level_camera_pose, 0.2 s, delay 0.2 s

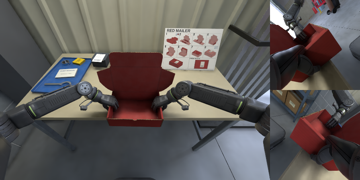R 132 542 343, 1 100 2, -100 1 0, 5, tips 14 32 102, 17 49 104, 4 50 104, -10 50 102, -23 52 92. L -126 540 346, 12 99 1, -99 12 2, 5, tips 13 -27 104, 17 -45 103, 4 -45 104, -11 -47 102, -24 -48 92. Base. Head 0 47. Camera 1337, 0 73 68, 100 0 0
R533636336501600502400501500005t500500500i500500500m500500500r500500500l500500500 L469635336512599501401512502005t500500500i500500500m500500500r500500500l500500500 B500500500 E500500

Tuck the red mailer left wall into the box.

R533637336499600501400499500000t503516493i500491496m500498498r500499500 L468634336513599500401513501000t504469484i499509496m500507497r501504498l501502500 E499500
